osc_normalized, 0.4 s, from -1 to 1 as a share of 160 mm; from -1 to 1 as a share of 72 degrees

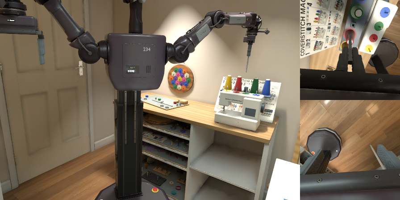R 399 -433 1201, 0 0 -100, 0 -100 0, 110. L -46 803 1218, -1 0 -100, 73 -68 0, 7. Base. Camera 1096 -255 1251, -92 30 -25, 30 95 3

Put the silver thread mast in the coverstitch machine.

[0.000, 0.000, 0.000, 0.000, 0.000, 0.000, -1.00, 0.000, 0.000, 0.000, 0.000, 0.000, 0.000, 0.92, 0.000, 0.000, -0.025]
